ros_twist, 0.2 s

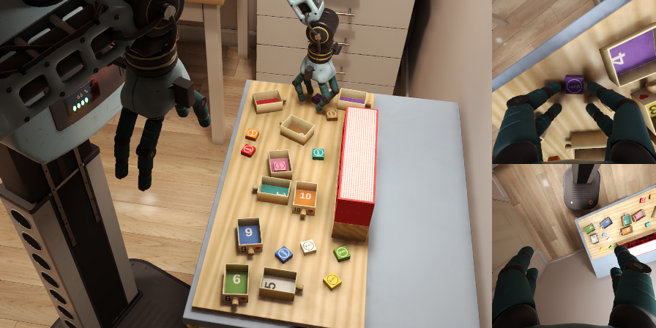R 336 -92 1312, 0 0 -100, 0 100 0, 112, tips 19 -66 131, 19 66 131, -19 66 131, -19 -66 131. L 248 583 839, 0 0 -100, 99 -15 0, 37, tips 19 26 131, 19 -27 131, -19 -27 131, -19 27 131. Base. Camera 718 -492 1873, -36 56 -74, 85 53 -1

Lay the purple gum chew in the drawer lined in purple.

right_twist: {linear: {x: 0.000, y: 0.000, z: 0.000}, angular: {x: 0.00, y: 0.00, z: 0.00}}
right_gripper: {position: 0.112}
right_thumb: {thumb_x: 0.000, thumb_y: 0.000, thumb_z: 0.000}
right_index: {index_x: 0.000, index_y: 0.000, index_z: 0.000}
right_middle: {middle_x: 0.000, middle_y: 0.000, middle_z: 0.000}
right_ring: {ring_x: 0.000, ring_y: 0.000, ring_z: 0.000}
left_twist: {linear: {x: -0.004, y: 0.000, z: -0.015}, angular: {x: 0.00, y: 0.00, z: 0.00}}
left_gripper: {position: 0.027}
left_thumb: {thumb_x: 0.000, thumb_y: -0.012, thumb_z: 0.000}
left_index: {index_x: 0.000, index_y: 0.013, index_z: 0.000}
left_middle: {middle_x: 0.000, middle_y: 0.015, middle_z: 0.000}
left_ring: {ring_x: 0.000, ring_y: -0.015, ring_z: 0.000}
cmd_vel: {linear: {x: 0.000, y: 0.000}, angular: {z: 0.00}}
